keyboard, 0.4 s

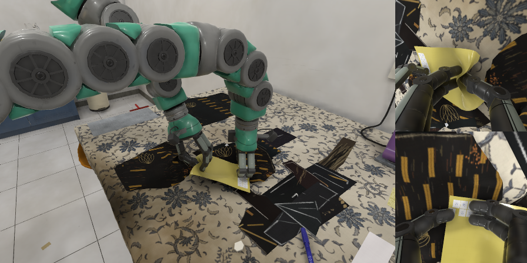R 123 430 491, 0 100 -2, 1 -2 -100, 20, tips 0 -18 128, 12 19 130, -12 18 130. L 2 390 467, 38 90 -22, -87 43 25, 0, tips 0 5 143, 12 -6 146, -12 -9 145. Camera 1180, -1 52 86, 100 1 0

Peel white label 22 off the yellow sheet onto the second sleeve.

R> w4 z25 thumb 0 -7 0 index 0 5 0 middle 0 7 0
